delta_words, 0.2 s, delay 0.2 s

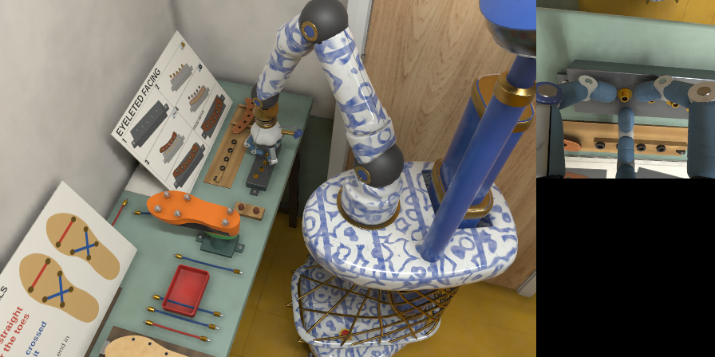R -35 1148 912, 0 100 0, -67 0 -75, 23, tips 0 -19 132, 17 10 133, -16 10 133. Base. Camera 1178, -2 81 58, 100 3 0

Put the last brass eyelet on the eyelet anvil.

R left 3 up 14 away 9 tipaway 1 tipleft 2 open 1t500500500i500500500m500500500
